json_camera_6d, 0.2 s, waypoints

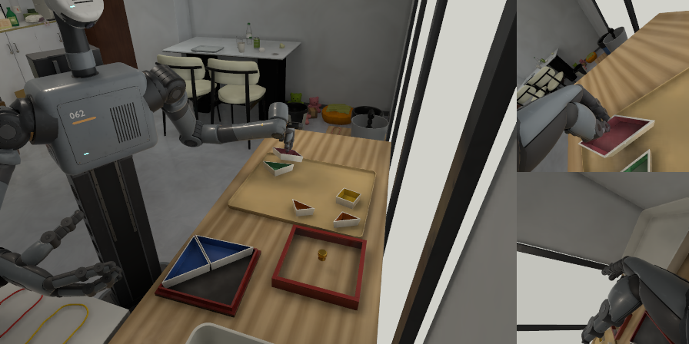R -276 118 558, 76 -50 42, 64 67 -36, 96, tips 17 -13 122, 29 106 123, 6 107 125, -18 107 121. L 127 -101 1449, 1 86 51, -33 48 -81, 0, tips 17 -41 123, 24 -54 124, 6 -54 124, -13 -40 63. Base. Camera 766, -2 -84 -54
{"right": {"position": [-0.276, 0.118, 0.558], "rotation": [0.105, -0.550, -0.829, 0.644, 0.673, -0.365], "gripper": 0.096, "thumb": [0.017, -0.013, 0.122], "index": [0.029, 0.106, 0.123], "middle": [0.006, 0.107, 0.125], "ring": [-0.018, 0.107, 0.121]}, "left": {"position": [0.127, -0.101, 1.449], "rotation": [0.945, 0.161, -0.284, -0.327, 0.482, -0.813], "gripper": 0.000, "thumb": [0.017, -0.041, 0.123], "index": [0.024, -0.054, 0.124], "middle": [0.006, -0.054, 0.124], "ring": [-0.013, -0.040, 0.063]}, "base": [0.000, 0.000, 0.000]}

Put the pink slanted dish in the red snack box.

{"right": {"position": [-0.275, 0.119, 0.559], "rotation": [0.105, -0.550, -0.829, 0.644, 0.672, -0.365], "gripper": 0.096, "thumb": [0.017, -0.013, 0.122], "index": [0.029, 0.106, 0.124], "middle": [0.006, 0.107, 0.125], "ring": [-0.018, 0.107, 0.121]}, "left": {"position": [0.127, -0.114, 1.441], "rotation": [0.944, 0.158, -0.289, -0.329, 0.468, -0.820], "gripper": 0.000, "thumb": [0.023, -0.077, 0.102], "index": [0.022, -0.034, 0.114], "middle": [0.006, -0.036, 0.113], "ring": [-0.013, -0.041, 0.058]}, "base": [0.000, 0.000, 0.000]}
